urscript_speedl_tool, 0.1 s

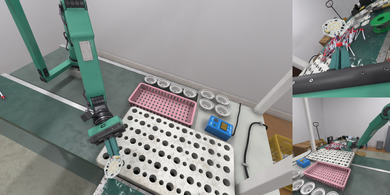R -38 463 193, 43 14 -89, -85 40 -35, 3. Camera 599, 8 70 71, 99 -12 0

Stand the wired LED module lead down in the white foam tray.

speedl(in_tool([-0.005, 0.011, 0.005, 0.02, 0.03, 0.02]), a=5)
rq_move(254)
